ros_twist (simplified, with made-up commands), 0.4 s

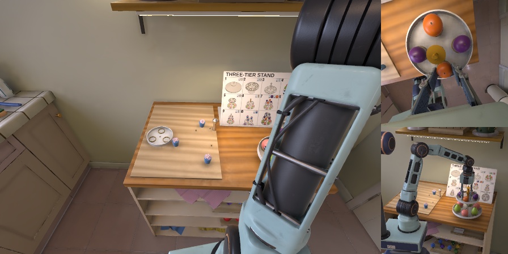R 320 -352 189, 0 0 -100, -18 -98 0, 44. Base. Camera 2 122 620, 73 -11 -67, -15 -99 0

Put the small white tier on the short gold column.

twist: {linear: {x: 0.000, y: 0.000, z: 0.005}, angular: {x: 0.00, y: 0.00, z: 0.00}}
gripper: {position: 0.055}
cmd_vel: {linear: {x: 0.000, y: 0.000}, angular: {z: 0.000}}
